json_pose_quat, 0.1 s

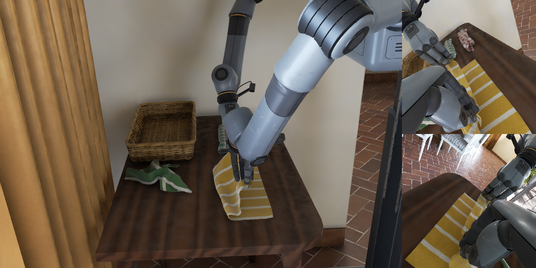R 409 -85 103, -4 0 -100, -6 100 0, 0, tips 16 35 122, 23 44 122, 6 48 125, -13 47 121. L 404 105 98, -5 1 -100, 3 100 0, 0, tips 13 -37 124, 23 -45 123, 6 -50 125, -13 -48 121. Base. Camera 538 1063 648, -1 -92 -40, -100 3 -4
{"right": {"position": [0.409, -0.085, 0.103], "rotation": [0.021, 0.030, -0.999, 0.001], "gripper": 0.000, "thumb": [0.016, 0.035, 0.122], "index": [0.023, 0.044, 0.122], "middle": [0.006, 0.048, 0.125], "ring": [-0.013, 0.047, 0.121]}, "left": {"position": [0.404, 0.105, 0.098], "rotation": [0.027, -0.014, -1.000, -0.002], "gripper": 0.000, "thumb": [0.013, -0.037, 0.124], "index": [0.023, -0.045, 0.123], "middle": [0.006, -0.050, 0.125], "ring": [-0.013, -0.048, 0.121]}, "base": [0.000, 0.000, 0.000]}

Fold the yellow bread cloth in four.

{"right": {"position": [0.396, -0.085, 0.092], "rotation": [0.012, 0.029, -0.999, -0.002], "thumb": [0.019, 0.052, 0.116], "index": [0.022, 0.036, 0.119], "middle": [0.006, 0.041, 0.122], "ring": [-0.013, 0.048, 0.121]}, "left": {"position": [0.391, 0.103, 0.087], "rotation": [0.018, -0.014, -1.000, -0.001], "thumb": [0.021, -0.071, 0.108], "index": [0.022, -0.030, 0.115], "middle": [0.006, -0.038, 0.119], "ring": [-0.013, -0.048, 0.120]}}
